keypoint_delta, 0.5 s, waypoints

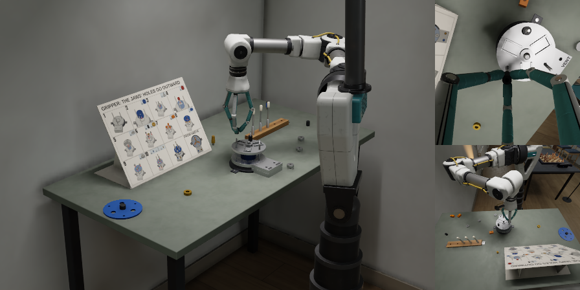R 75 898 2207, 0 100 0, 72 -1 -69, 9, tips 0 -12 198, 9 5 199, -10 6 199. Base. Camera 1043, 0 40 92, 100 -1 0

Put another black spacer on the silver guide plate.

R497509497505499493492499506t500510497i489491495m511492495 B500500500
